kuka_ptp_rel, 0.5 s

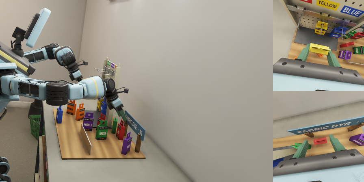R joints 129 61 -93 91 -107 66 39, 659 -410 980, 57 -5 -82, -9 -100 0, 72. L joints 143 3 -92 94 -101 83 84, 524 -85 1055, 56 -8 -82, -14 -99 0, 55. Torso joints 365. Base. Camera -9 -1672 1420, 49 85 -19, 87 -46 17

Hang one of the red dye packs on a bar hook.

L: PTP_REL {A1 -6.01, A2 -2.07, A3 -4.72, A4 -5.80, A5 -5.63, A6 -5.27, A7 -1.32}
L: GRIP(52.5)
